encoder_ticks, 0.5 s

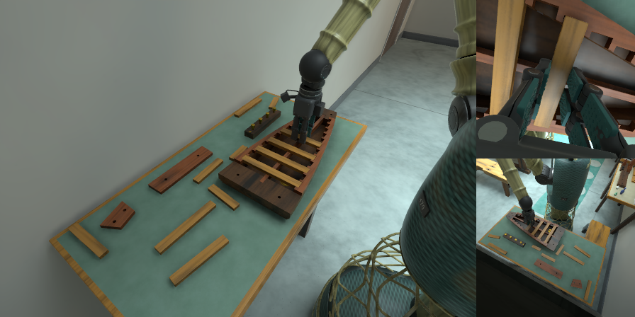R joints 161 29 9 138 -54 -39 67, 492 -261 71, 0 0 -100, -35 -94 0, 23. Torso joints 474. Base. Camera 492 467 587, 22 -71 -67, -96 -29 0
3882,2382,2152,3619,1431,1605,2813,23,474,0,0,2048

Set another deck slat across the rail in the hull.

3874,2383,2151,3620,1420,1611,2822,0,475,0,0,2048
